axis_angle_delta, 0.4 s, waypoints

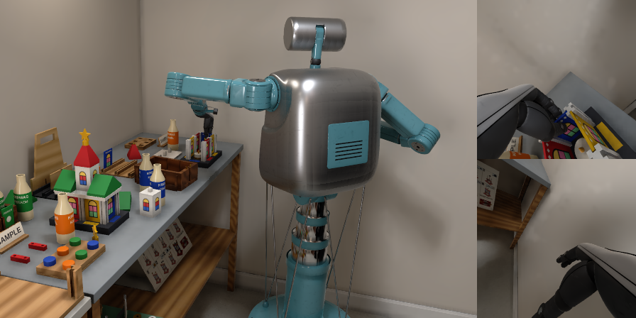R 249 -350 0, -9 0 -100, 100 0 -9, 96, tips 15 -12 123, 21 106 124, 4 106 125. L 582 167 97, 4 -2 -100, -72 70 -4, 0, tips 15 -38 124, 22 -53 125, 4 -53 125. Base. Camera -1279 1075 664, 82 -48 -31, -49 -87 4

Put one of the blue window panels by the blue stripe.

right position: 0.0 0.0 0.0; rotation: 0.11 -0.99 -0.03 0.2
left position: 0.0 0.0 0.0; gripper: 0.6; thumb: 0.0 0.4 0.0; index: 0.0 -0.4 0.0; middle: 0.0 -0.4 0.0
base: 0.0 0.0 0.0
